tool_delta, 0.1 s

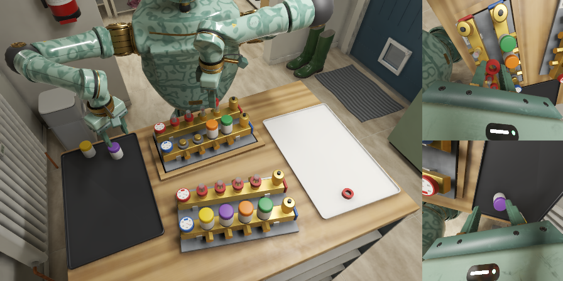R -325 670 571, 1 100 0, -61 1 -79, 55. L -18 601 650, 0 100 -1, -20 -1 -98, 29. Base. Camera 767, -3 78 63, 100 4 0

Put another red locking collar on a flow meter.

R486514510500499502500 L463486509501499504471 B500500500
